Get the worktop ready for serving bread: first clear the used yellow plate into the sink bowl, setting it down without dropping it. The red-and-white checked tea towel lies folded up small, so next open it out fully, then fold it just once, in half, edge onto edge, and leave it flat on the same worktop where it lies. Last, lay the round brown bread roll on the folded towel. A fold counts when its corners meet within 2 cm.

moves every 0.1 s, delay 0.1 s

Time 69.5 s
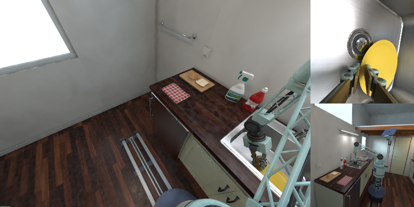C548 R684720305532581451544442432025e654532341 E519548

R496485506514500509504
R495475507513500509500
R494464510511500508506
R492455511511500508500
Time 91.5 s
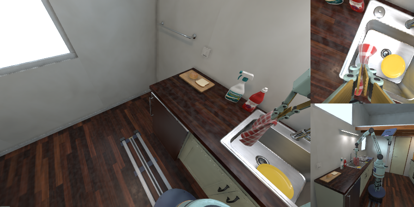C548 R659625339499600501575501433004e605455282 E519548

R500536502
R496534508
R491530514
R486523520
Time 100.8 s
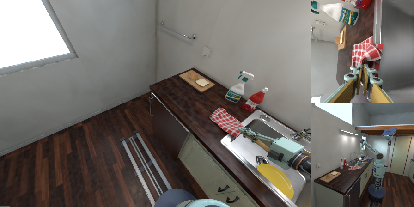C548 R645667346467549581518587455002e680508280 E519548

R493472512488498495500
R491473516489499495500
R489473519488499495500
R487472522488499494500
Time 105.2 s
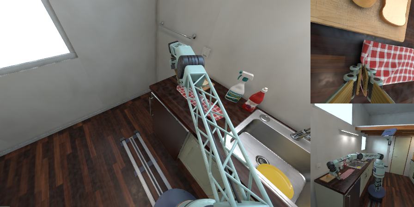C548 R566678475527588461548453426003e549583392 E519548

R500503501
hold
hold
hold
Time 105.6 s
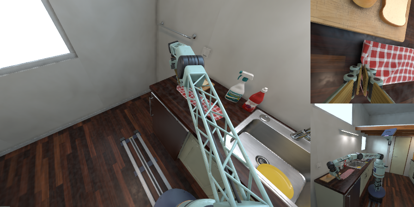C548 R565678475527588461548453426003e549583392 E519548

R500502501503500504513
R499501503507500507500
R500498503510500508515
R499497504513500509500
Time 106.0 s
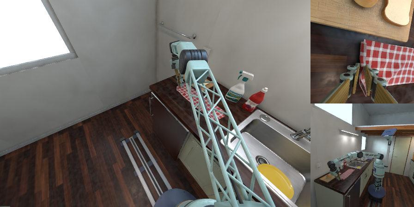C548 R565679476523591466550459424019e550575391 E519548

R498498504515500510500
R497497504516500511500
R496498506516500511500
R494499510513500509500
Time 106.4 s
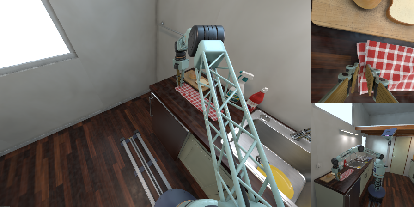C548 R564679478509599487554484417022e556543382 E519548

R492498514509500506503
R492492514505500504505
R494480509504500503500
R501469500504499503506
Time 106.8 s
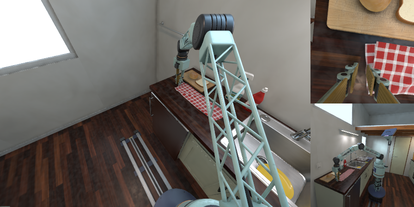C548 R561675482503600496555495416027e557537380 E519548

R509465489504498503500
R518472477502496503503
R526483466501494502500
R531492460499493501503
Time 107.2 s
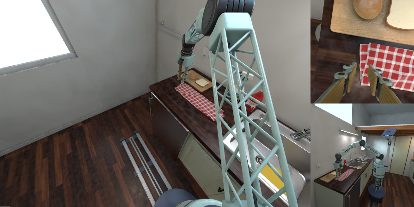C548 R567663474500600501560501420034e563519371 E519548

R533494457499492500500
R532494457498492500500
R532494456498492500500
R533495457498492499505
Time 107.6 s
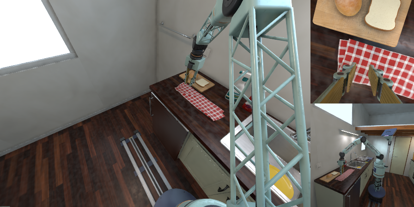C548 R581661455499600502569502427038e571505360 E519548

R533496457498492499500
R533497458497492499500
R533499458497492500500
R533500458498492500503
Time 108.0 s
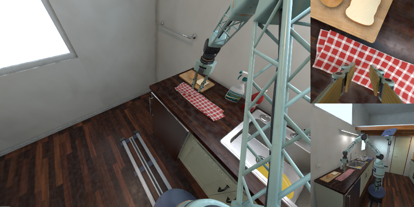C548 R595660437500600502577501436043e580494351 E519548

R533501457498492499500
R532503457498491499500
R533506458498491499500
R533507458498491499500
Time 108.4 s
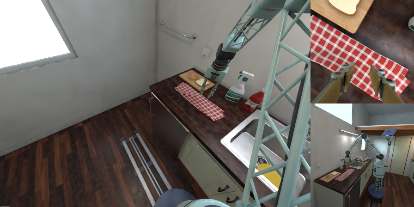C548 R607660421500600502584502445045e586489344 E519548

R533508458498490499500
R532507458498490499500
R533507458498491499500
R530507462498492499500
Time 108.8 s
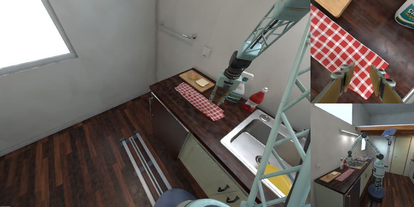C548 R621664403500600502591501458045e596485337 E519548

R525506468498493499500
R517504479498495499500
R508502490
hold
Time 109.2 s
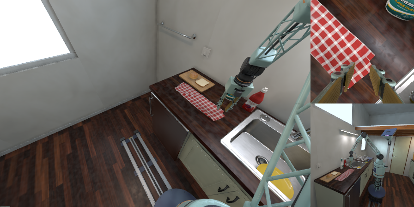C548 R631666391500600501594501466045e603483331 E519548

hold
hold
R500500501500500500500
R500501500
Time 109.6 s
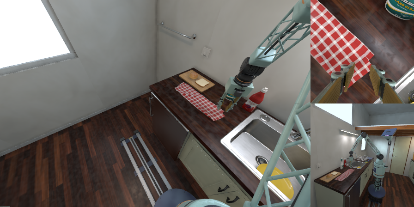C548 R631666391500600500594500466045e603483332 E519548

R502509496
R504518494500501501500
R505526495
R503528496
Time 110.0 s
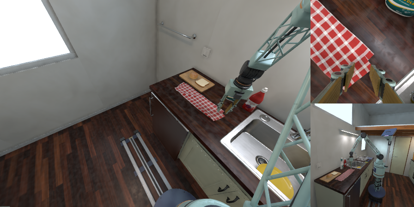C548 R632671389499600500594501465045e605485333 E519548

R501523498
R500515499
R500506499
hold
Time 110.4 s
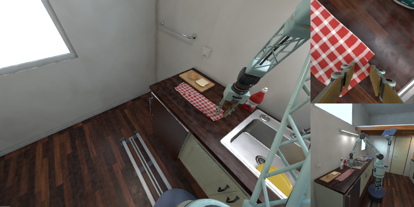C548 R632679389499600500594501465046e609491338 E519548

hold
R500502500
R500502500500500500490
hold
hold
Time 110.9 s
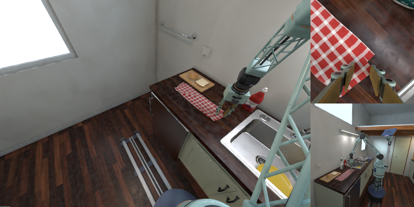C548 R633679389499600500594501465044e609491338 E519548

hold
R500502500500500499490
R500502500500500499490
hold
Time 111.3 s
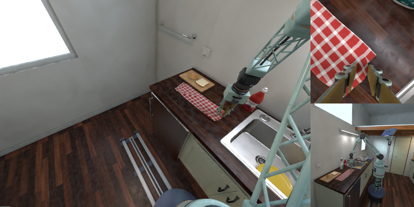C548 R633679389499600501594501465026e609491338 E519548

hold
R500502499500500500490
R500502499500500500490
R500503500500500500490
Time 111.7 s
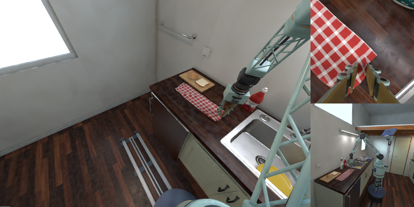C548 R633679389499600501594501465026e609491338 E519548

R500503500
hold
R500502500500500500492
hold
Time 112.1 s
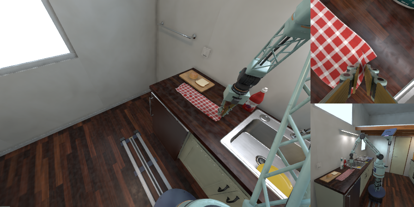C548 R633680388499600501594501465009e609491338 E519548

hold
hold
R500502500500500499495
hold
R500502500
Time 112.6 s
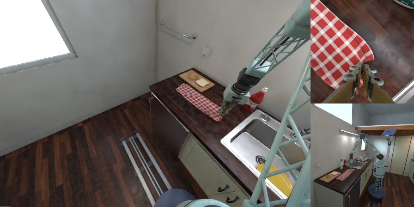C548 R633680388499600501594501465003e609491338 E519548

hold
hold
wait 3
R498492499499493500500
R496482498499485500500
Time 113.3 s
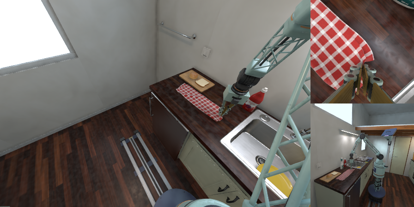C548 R632680388500600501594501466003e609491338 E519548

R493476497500482500500
R491477495500481500500
R487478494499481500500
R484479493499481500500
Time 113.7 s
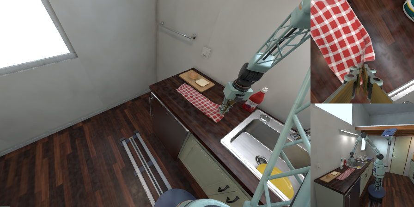C548 R628669386500600501600500497003e603483331 E519548

R482481492499481500500
R480483491499481500500
R477485490499481501500
R475487489499481501500
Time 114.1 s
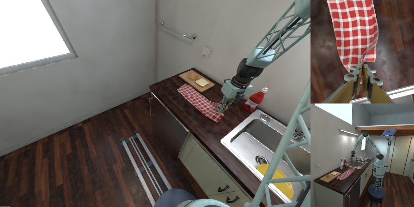C548 R621662383501600501598499522003e598477327 E519548

R473490488499481501500
R473493487499481501500
R472496487499481501500
R471499487499481501500
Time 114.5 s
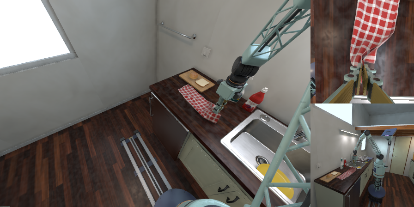C548 R608658377501600500586499552002e588471322 E519548

R471502488500481501500
R472504487500481501500
R473507488499481501500
R474510488499481501500
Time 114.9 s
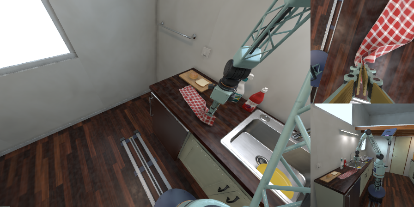C548 R596660372501600501567499574002e581469322 E519548

R476513489499481501500
R478514490500482501500
R479517491500481501500
R482519492500481501500
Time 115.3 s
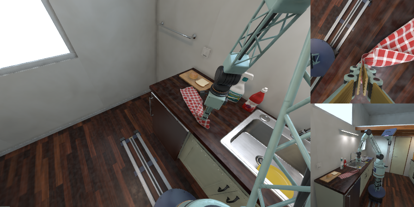C548 R587665368501600500547499588002e578470324 E519548

R484523492499483501500
R487526493499485501500
R490525496500489501500
R493522497500493501500
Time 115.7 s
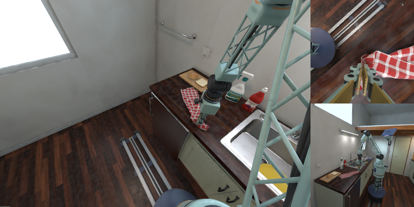C548 R581675365501600499524500597002e575476332 E519548

R497512498
hold
hold
hold
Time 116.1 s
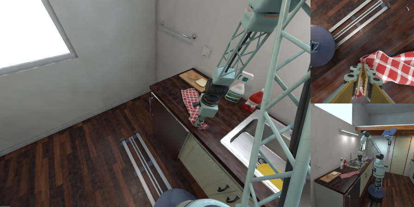C548 R579679364500600500520500598002e575480337 E519548

R500502500
hold
hold
hold
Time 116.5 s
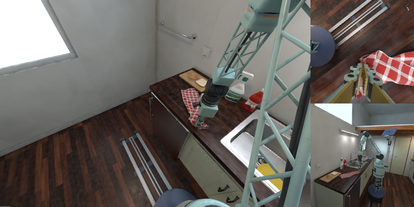C548 R579679364500600500520500598002e575480337 E519548

hold
R502492501500504500500
R505482502500508500500
R509475503500512500500
R512474504500515500500
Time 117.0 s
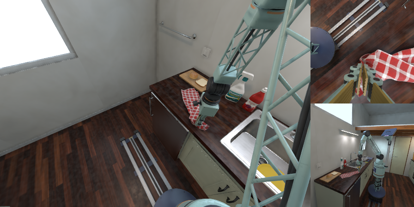C548 R580676365500600500526500597002e575477334 E519548

R514475503500516500500
R515477503500517500500
R517480504500517499500
R518483505499518499500
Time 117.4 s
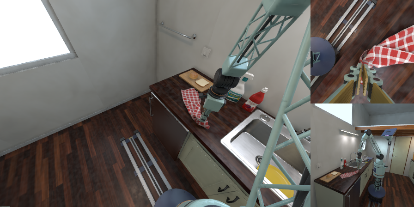C548 R587664366499600501550500586002e578469323 E519548

R518486504499518499500
R519489505500517500500
R520492505500517500500
R521494504500517499500
